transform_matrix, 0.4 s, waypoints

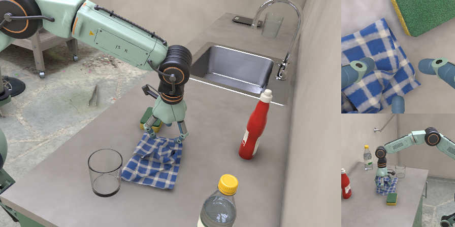R 540 263 959, -8 22 -97, 71 70 9, 61, tips 0 -41 147, 32 18 146, -32 19 146. Camera 759 -344 1469, -28 78 -56, 91 40 11
matrix: -0.698 0.711 -0.082 0.540 0.684 0.696 0.216 0.263 0.211 0.095 -0.973 0.959; gripper: 0.061; thumb: 0.000 -0.041 0.147; index: 0.032 0.018 0.146; middle: -0.032 0.019 0.146

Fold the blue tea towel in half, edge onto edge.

matrix: -0.735 0.669 -0.112 0.540 0.642 0.739 0.201 0.261 0.217 0.076 -0.973 0.956; gripper: 0.045; thumb: 0.000 -0.030 0.145; index: 0.025 0.014 0.145; middle: -0.025 0.014 0.146
